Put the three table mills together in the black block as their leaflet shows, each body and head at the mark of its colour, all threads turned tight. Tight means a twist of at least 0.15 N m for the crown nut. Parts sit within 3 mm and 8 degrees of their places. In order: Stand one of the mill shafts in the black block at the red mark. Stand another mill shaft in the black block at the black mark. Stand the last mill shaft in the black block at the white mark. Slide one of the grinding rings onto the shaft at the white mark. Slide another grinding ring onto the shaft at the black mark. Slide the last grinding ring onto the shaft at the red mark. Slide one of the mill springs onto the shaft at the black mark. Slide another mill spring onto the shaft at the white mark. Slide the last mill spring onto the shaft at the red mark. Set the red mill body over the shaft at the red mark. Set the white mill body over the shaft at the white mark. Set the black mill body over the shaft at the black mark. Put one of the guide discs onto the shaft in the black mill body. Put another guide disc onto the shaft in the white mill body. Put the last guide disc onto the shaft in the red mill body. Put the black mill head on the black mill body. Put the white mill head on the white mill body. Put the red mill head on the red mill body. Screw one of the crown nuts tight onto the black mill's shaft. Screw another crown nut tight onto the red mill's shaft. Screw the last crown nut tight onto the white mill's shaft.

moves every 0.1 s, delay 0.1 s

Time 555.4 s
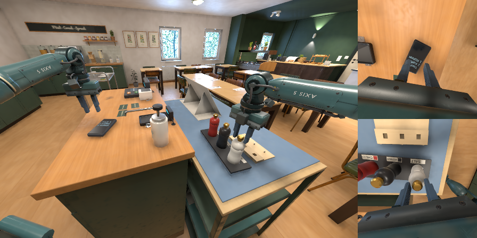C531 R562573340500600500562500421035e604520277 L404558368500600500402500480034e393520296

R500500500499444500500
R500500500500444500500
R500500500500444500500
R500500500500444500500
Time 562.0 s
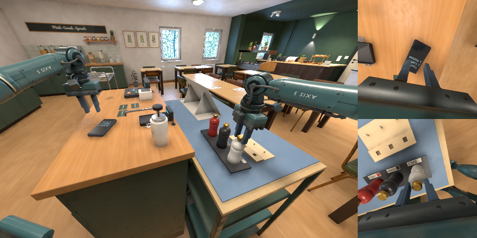C531 R562574340500600500525500403035e604520277 L404558368500600500402500480034e393520296

R500500500500444500500
R500500500500443500500
R500500500499443500500
R500500500499444500500
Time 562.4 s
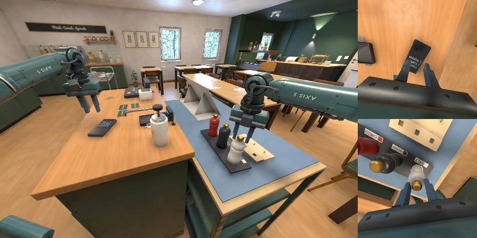C531 R562574340500600500588500453035e604522277 L404558368500600500402500480034e393520296

R499500500500444500500
R500500500500444500500
R500500500500444500500e500500500
R500500500499444500500
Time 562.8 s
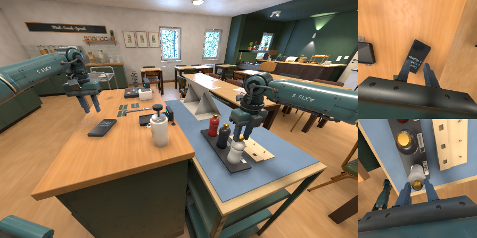C531 R562574340500600500594500533035e605524278 L404558368500600500402500480034e393520296

R500500500499443500500
R500500500499443500500
R500500500500444500500
R500500500500444500500
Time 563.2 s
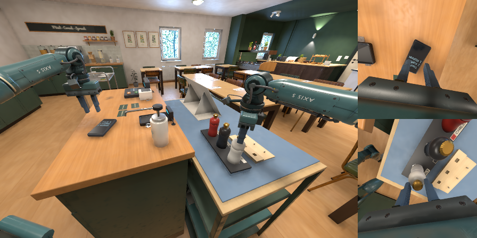C531 R562573340500600500539500592035e605525278 L404558368500600500402500480034e393520296

R500500500499444500500
R500500500499444500500
R500500500499443500500
R500500500500447500500
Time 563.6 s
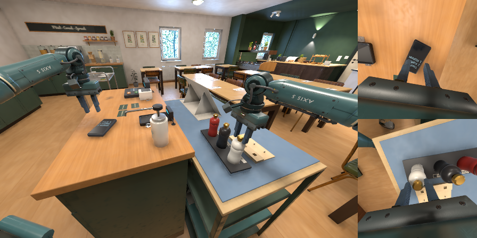C531 R562573339500600500459500591035e605527278 L404558368500600500402500480034e393520296

R500500500500467500500
R500500500500488500500
hold
R500500500500500500465
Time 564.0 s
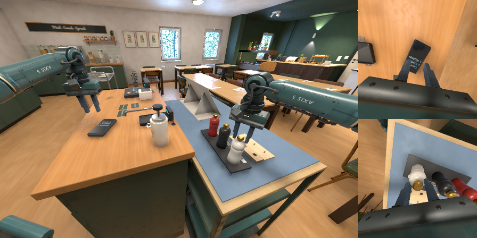C531 R562573340500600500427500568035e605528278 L404558368500600500402500480034e393520296

hold
hold
hold
R500500500500504500500
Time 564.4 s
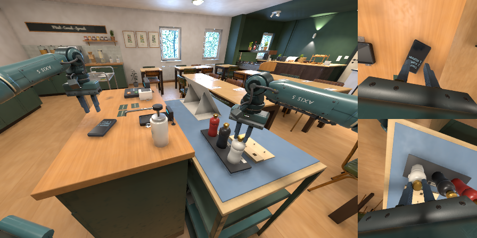C531 R562573340500600500427500568024e605528278 L404558368500600500402500480034e393520296

R500500500500522500500e499495500
R500500500500543500500
R500500500500553500500
R500500500501555500500
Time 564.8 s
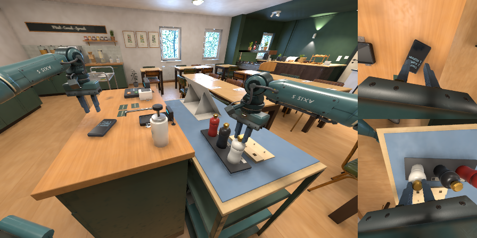C531 R562573340500600500461500592024e605527278 L404558368500600500402500480034e393520296

R500500500501555500500
R500500500501555500500
R500500500501555500500
R501500500501555499500e499492499
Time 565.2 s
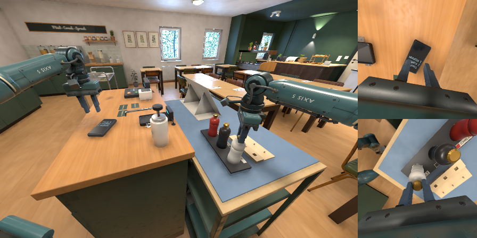C531 R562573339500600500539501592024e605526278 L404558368500600500402500480034e393520296

R501500501501556499500
R501500501501556499500
R500500501501555500500
R501500500501555499500
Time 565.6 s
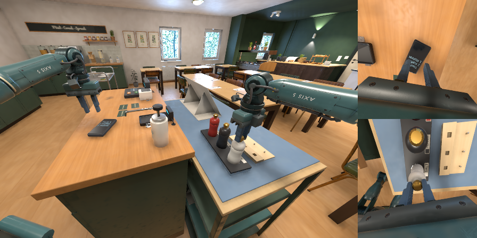C531 R562573339500600499594501535024e605524278 L404558368500600500402500480034e393520296

R501500500501555499500
R501500500501555499500
R501500500500555499500
R500500500500555499500
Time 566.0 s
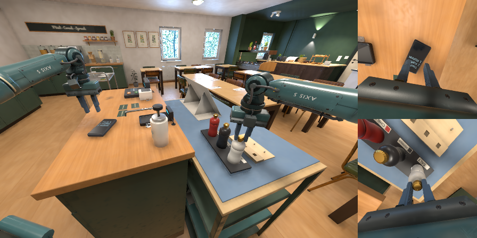C531 R562573340499600500590501456024e605523277 L404558368500600500402500480034e393520296

R500500500500556499500e498492499
R501500500500556499500
R501500500500555499500
R500500500500555499500
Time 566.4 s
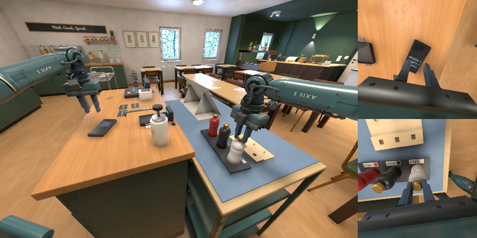C531 R562574340499600500530500405024e604520277 L404558368500600500402500480034e393520296

R500500500501556500500
R500500500501552500500
R501500500500534500500
R500500500
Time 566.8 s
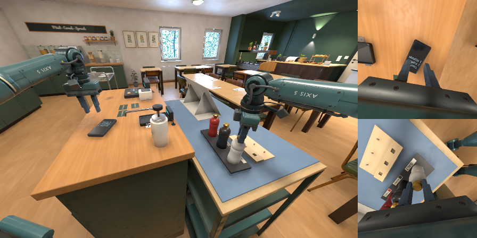C531 R562574340500600500458500409024e604518277 L404558368500600500402500480034e393520296

R500500500500503500500
hold
hold
R500500500500501500510
hold
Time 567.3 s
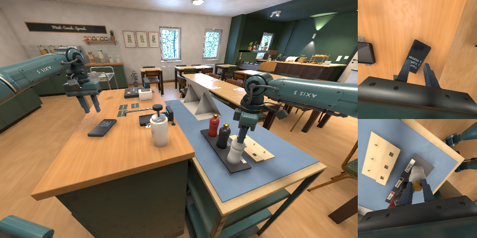C531 R562574340500600500453500412024e604518277 L404558368500600500402500480034e393520296

hold
hold
R500498500
R500490499
R502480497500500500512
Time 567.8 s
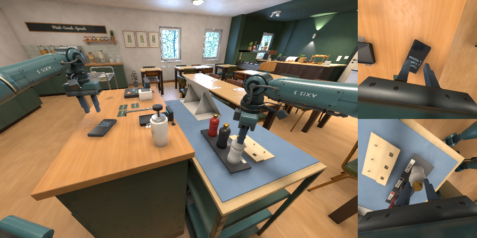C531 R562573340500600500452500412034e604518277 L404558368500600500402500480034e393520296

R508469488e507484487
R515464478500500500524e515481478
R521467468
R525474462500500500527
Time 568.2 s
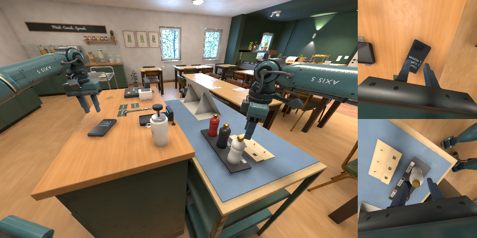C531 R565562335500600500452500412054e607512272 L404558368500600500402500480034e393520296

R528482459
R528488459499500500516
R521498468
R513506480
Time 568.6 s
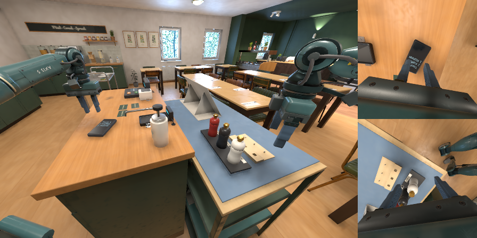C531 R576553318500600501453501412088e619510257 L404558368500600500402500480034e393520296

R506507491
hold
hold
hold
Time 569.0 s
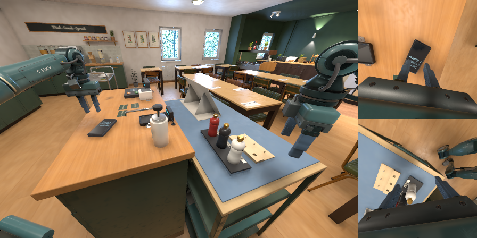C531 R580555313500600500453500412088e622512252 L404558368500600500402500480034e393520296

hold
hold
hold
hold
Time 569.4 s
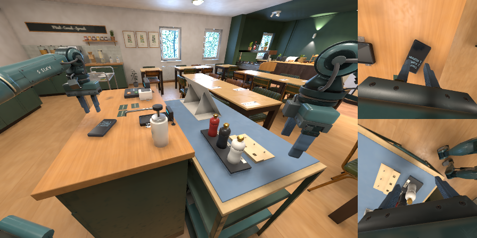C531 R580555313500600500453500412088e622512252 L404558368500600500402500480034e393520296

hold
hold
hold
hold
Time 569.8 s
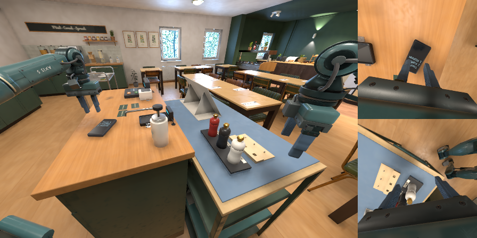C531 R580555313500600500453500412088e622512252 L404558368500600500402500480034e393520296

done
